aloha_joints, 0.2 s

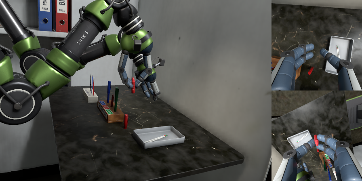R joints -16 21 121 -18 -105 -163, 548 -125 1000, 0 0 -100, -98 20 0, 0, tips 0 -10 145, 12 9 147, -12 5 145. L joints -19 27 90 16 -81 111, 687 35 906, 42 24 -88, 19 -97 -17, 14, tips 0 16 146, 12 -15 147, -12 -15 146. Torso joints 570. Base. Camera 347 -709 1161, 33 90 -29, 95 -31 9
[-0.330, 0.467, 1.571, 0.280, -1.416, 1.929, 0.11, 0.000, 0.016, 0.146, 0.012, -0.015, 0.147, -0.012, -0.015, 0.146, -0.274, 0.371, 2.113, -0.314, -1.827, -2.846, 0.00, 0.000, -0.010, 0.145, 0.012, 0.009, 0.147, -0.012, 0.005, 0.145, 0.570, 0.000, 0.000, 0.000]

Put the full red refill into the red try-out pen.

[-0.279, 0.286, 1.904, 0.252, -1.478, 1.644, 0.11, 0.000, 0.016, 0.146, 0.012, -0.014, 0.146, -0.012, -0.015, 0.146, -0.275, 0.371, 2.113, -0.315, -1.827, -2.846, 0.00, 0.000, -0.008, 0.144, 0.012, 0.004, 0.145, -0.012, 0.005, 0.145, 0.570, 0.000, 0.000, 0.000]
